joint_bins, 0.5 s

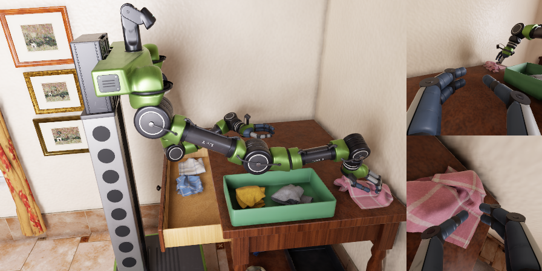R joints 9 58 42 21 -91 31, 868 -314 814, 66 -14 -74, 48 -69 55, 20, tips 0 -19 145, 12 17 147, -12 18 147. L joints 10 4 109 86 -86 18, 612 104 891, 82 -57 2, -57 -82 -8, 30, tips 0 24 146, 12 -23 147, -12 -23 147. Torso joints 428. Base. Camera 115 -1173 1542, 12 89 -43, 99 -16 -5

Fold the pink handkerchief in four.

128 127 123 128 134 126 41 128 128 128 128 128 128 128 128 128 128 128 128 128 128 128 60 128 128 128 128 128 128 128 128 128 128 128 128 128
